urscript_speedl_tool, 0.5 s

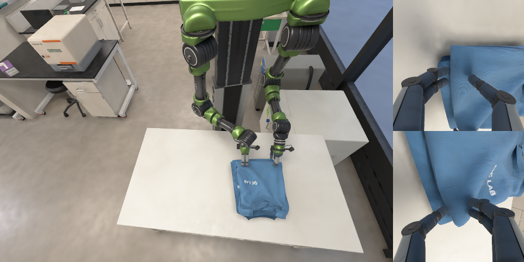R 216 1044 459, 1 91 -42, -8 -42 -90, 36, tips 0 -27 146, 12 26 147, -12 26 147. L 402 1044 459, 1 98 -20, -18 -20 -96, 36, tips 0 27 145, 12 -26 146, -12 -26 146. Base. Camera 1960, -6 83 56, 100 8 0

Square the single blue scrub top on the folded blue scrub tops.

speedl(in_tool([-0.001, -0.010, 0.022, 0.03, 0.00, 0.00]), a=5) # right
rq_move(184) # right
set_thumb([0.000, 0.000, 0.000]) # right
set_index([0.000, 0.000, 0.000]) # right
set_middle([0.000, 0.000, 0.000]) # right
speedl(in_tool([0.000, -0.005, 0.025, 0.00, 0.00, 0.00]), a=5) # left
rq_move(183) # left
set_thumb([0.000, 0.000, 0.000]) # left
set_index([0.000, 0.000, 0.000]) # left
set_middle([0.000, 0.000, 0.000]) # left
set_base([0.000, 0.000, 0.000])
